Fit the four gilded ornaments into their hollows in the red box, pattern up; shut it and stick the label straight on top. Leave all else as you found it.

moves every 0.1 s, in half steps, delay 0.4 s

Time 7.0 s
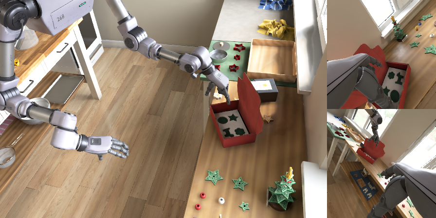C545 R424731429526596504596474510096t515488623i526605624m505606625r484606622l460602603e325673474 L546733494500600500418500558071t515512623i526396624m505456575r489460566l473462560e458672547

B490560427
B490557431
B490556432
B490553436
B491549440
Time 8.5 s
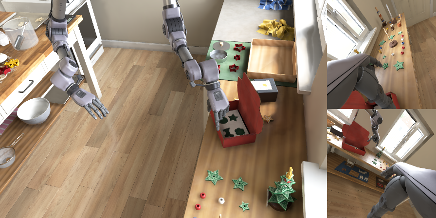C545 R401731488522596486581474448096t515488623i526605624m505606625r484606622l460602603e349674582 L536732463500600500473500596071t515512623i526396624m505456575r489460566l473462560e500672559

B497513484
B498510489
B499506493
hold
hold
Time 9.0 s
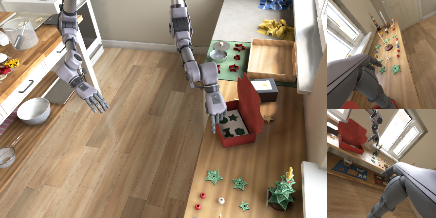C545 R401731498521596484575474440096t515488623i526605624m505606625r484606622l460602603e360674598 L533732459500600500483500599071t515512623i526396624m505456575r489460566l473462560e507672559

hold
hold
hold
hold
R500504500 L500504500
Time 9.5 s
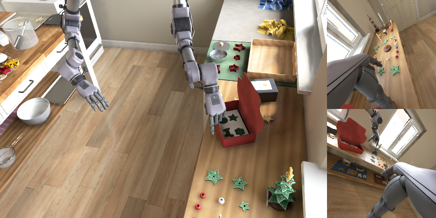C545 R401731500520596484574474438096t515488623i526605624m505606625r484606622l460602603e362674599 L532733458500600500485500599071t515512623i526396624m505456575r489460566l473462560e508672559

R500512500e500512500 L500512500e500512500
R500524500e500526500 L500524500e500526500
R500536500e498538500 L500536500e500540500
R500546500e500544500 L500546500e500544500
R500556500e504548498 L500554500e500544498
R500554500e504546498 L500554500e500544498
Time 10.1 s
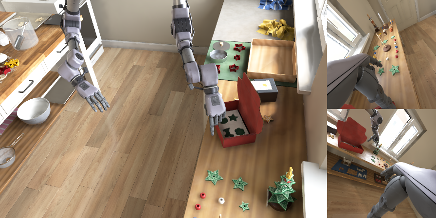C545 R401733500520596484574474438096t515488623i526605624m505606625r484606622l460602603e362674599 L532734458500600500485500599071t515512623i526396624m505456575r489460566l473462560e508673559

R500546500e502544500 L500546500e500542500
R500542500e500542500 L500542500e500542500
R500540500e500542500 L500540500e500542500
R500542500e500542500 L500542500e500542500
R500538500e498542500 L500540500e500542500
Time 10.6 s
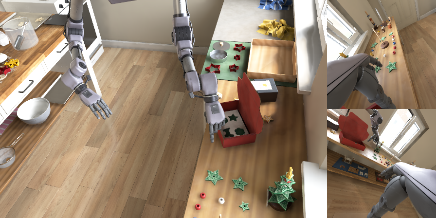C545 R401746500521596484574474438096t515488623i526605624m505606625r484606622l460602603e362686599 L532747458500600500485500599071t515512623i526396624m505456575r489460566l473462560e508683558

R500540500e498542500 L500540500e500542500
R500542500e500542500 L500542500e500544500
R500542500e500542500 L500542500e500542500
R500542500e500542500 L500542500e500542500
R500542500e500542500 L500542500e500542500
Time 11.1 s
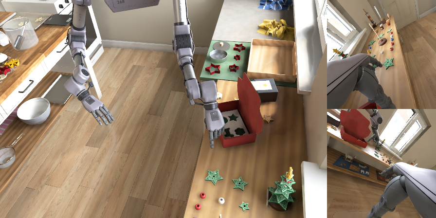C545 R401758500520596484574474438096t515488623i526605624m505606625r484606622l460602603e362699599 L532759458500600500485500599071t515512623i526396624m505456575r489460566l473462560e508697558

R500542500e500542500 L500542500e500542500
R500540500e500542500 L500540500e500542500
R500538500e498542502 L500538500e500544500
R500528500e494540502 L500530500e500544502
R500518500e494526502 L500518500e500530502
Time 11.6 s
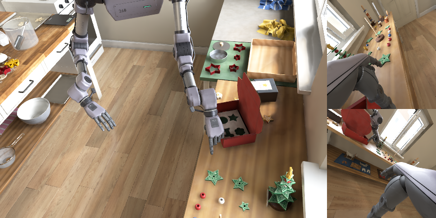C545 R401769500520596484574474438096t515488623i526605624m505606625r484606622l460602603e362710599 L532770458500600500485500599071t515512623i526396624m505456575r489460566l473462560e508708558

hold
hold
hold
hold
hold
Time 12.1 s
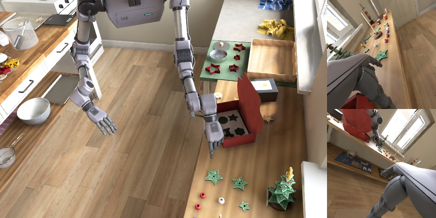C545 R401775500520596484574474438096t515488623i526605624m505606625r484606622l460602603e361717599 L532776458500600500485500599071t515512623i526396624m505456575r489460566l473462560e508716559

L518480493502502498500t500497501i499507501
R500500500 L541456486506504496500t500494501i499511501
L561434477508506494500t500491501i499512501
L565428475510506495500t500490500i499511500
L567424476510508495500t500490500i499510500
L569424476510508495500t500489500i500505500
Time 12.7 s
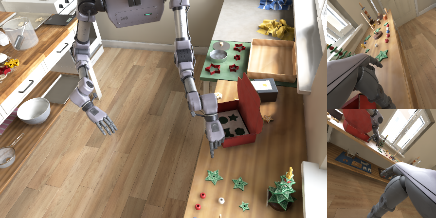C545 R401775500520597484574474438096t515488623i526605624m505606625r484606622l460602603e362717599 L535774457501600501486499599067t515511623i525400625m505456575r489460566l473462560e509716558

L569426476510506495500t500494500i500504500
L567426476510506495500t500494500
L567424476510506495500t500497500i500503500
L569426478510508495500t500488500i499512499m500500497r500500498l500500498
L571428480512510493500t500499500i500501500m500500499r500500499l500500499
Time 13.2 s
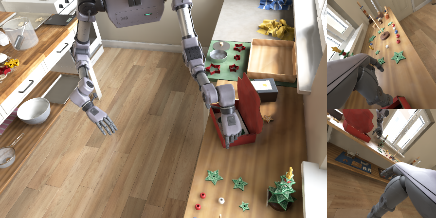C545 R401775500521596484574474438096t515488623i526605624m505606625r484606622l460602603e361717599 L554753451506599510492490599043t515494624i524415626m505456575r489460566l473462560e522705545

L575432484512510493500t500501500i500497500
L584442496502514494500m500500501r500500501l500500501
L591456513490518497500m500500501
L596480533482520499500
L594498545480520501500
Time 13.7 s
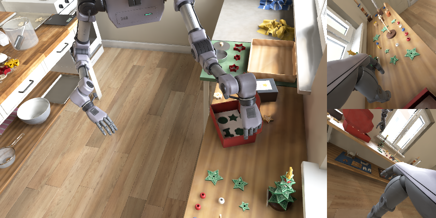C545 R401775500521596484574474438096t515488623i526605624m505606625r484606622l460602603e361717599 L570736446512597519498481598033t515487624i523422625m505456573r489460565l473462559e531691535

L589516557480520501500
L579528562480520501500
L564540571482522499500
L554550577482524497500
L540558580486528493500
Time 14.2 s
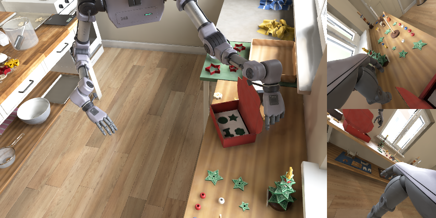C545 R401775500521596484574474438096t515488623i526605624m505606625r484606622l460602603e361717599 L596730454516599504516493599038t515490624i524418625m505456574r489460566l473462560e550687542

L526562579490528491500
L518566581492526492500
L516568581492524492500
L516568581494524492500
L516568581494522492500
